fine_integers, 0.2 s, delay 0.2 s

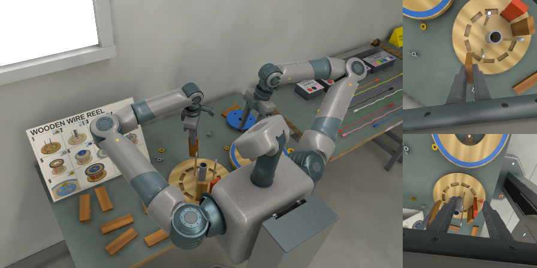R 356 -215 1159, 0 21 -98, -100 0 0, 58. L 494 -53 1061, 1 -11 -99, -72 69 -8, 14. Base. Camera -363 559 2115, 57 -43 -69, -54 -84 8
35635,-21516,115891,-21083,21105,2270,5803,49372,-5270,106131,12160,-28545,1628,1357,0,0,0

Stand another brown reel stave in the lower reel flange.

34309,-27180,117790,-22117,22275,114,5803,47553,-10159,99284,14875,-27650,30,0,-2,-3,2
